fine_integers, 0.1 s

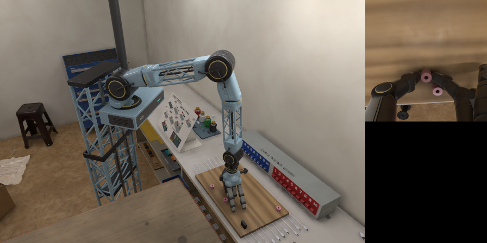R 634 9 42, -1 0 -100, 62 -79 -1, 20, tips 0 -22 176, 30 114 166, 0 21 178, -30 109 169. Base. Camera 759 -1016 1156, -30 79 -53, 94 34 -2
63353,903,4178,-29639,-10204,103,1979,0,-2244,17575,3034,11385,16613,0,2065,17802,-3034,10897,16871,0,0,0

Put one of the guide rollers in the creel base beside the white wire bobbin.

63328,933,5673,-29643,-10205,106,503,0,-1832,17447,3034,11302,16599,0,1490,17641,-3034,10667,16991,1,0,-2
